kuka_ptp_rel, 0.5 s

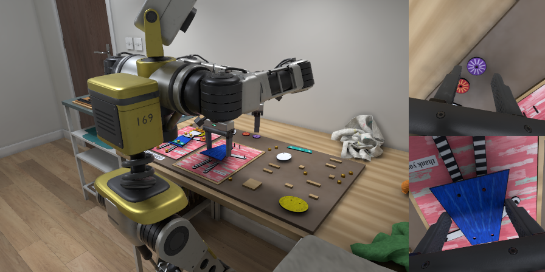R joints 90 5 -110 107 84 -71 -82, 309 39 56, 0 0 -100, -9 100 0, 82. L joints 84 5 -102 44 95 -77 -16, 576 64 58, 0 0 -100, -82 -57 0, 46. Torso joints 392. Base. Camera -427 -668 555, 63 67 -40, 72 -70 -3

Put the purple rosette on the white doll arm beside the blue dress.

R: PTP_REL {A1 -1.09, A2 -0.11, A3 -1.10, A4 -0.22, A5 -1.93, A6 1.04, A7 0.58}
R: GRIP(76.6)
L: PTP_REL {A1 -3.36, A2 -1.36, A3 -0.06, A4 -3.25, A5 -1.44, A6 2.30, A7 -1.95}
